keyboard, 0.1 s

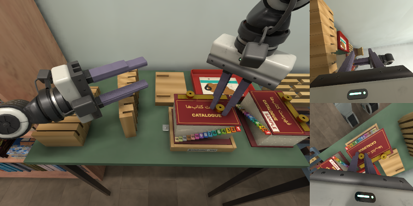R 171 299 238, 0 100 0, -76 0 65, 22. L -32 224 278, 87 0 49, 0 -100 0, 56. Base. Head 0 50. Camera 420, 0 77 64, 100 0 0

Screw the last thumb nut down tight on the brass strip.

R> r5 w1 q7 x22
